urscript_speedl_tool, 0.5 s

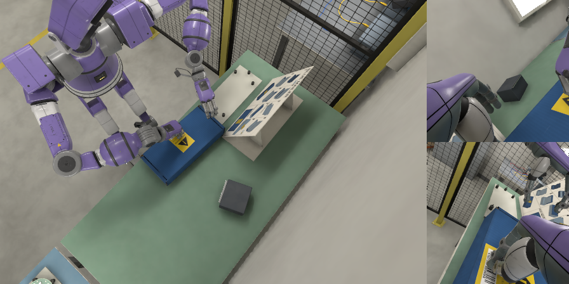R -153 1267 502, 6 100 5, 76 -7 64, 0, tips 14 47 122, 23 48 125, 5 50 124, -13 51 122. L -7 1183 578, 16 91 -38, -36 41 84, 60, tips 15 -9 125, 21 -84 125, 4 -84 125, -13 -85 122. Base. Camera 1349, 2 94 34, 100 -2 0

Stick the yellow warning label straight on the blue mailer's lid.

speedl(in_tool([-0.032, 0.004, -0.005, 0.00, 0.00, 0.00]), a=5) # right
rq_move(255) # right
set_thumb([0.000, 0.000, 0.000]) # right
set_index([0.000, 0.000, 0.000]) # right
set_middle([0.000, 0.000, 0.000]) # right
set_ring([0.000, 0.000, 0.000]) # right
speedl(in_tool([0.000, 0.000, 0.000, 0.00, 0.00, 0.00]), a=5) # left
rq_move(96) # left
set_thumb([0.000, 0.000, 0.000]) # left
set_index([0.000, 0.000, 0.000]) # left
set_middle([0.000, 0.000, 0.000]) # left
set_ring([0.000, 0.000, 0.000]) # left
set_base([0.000, 0.000, 0.000])
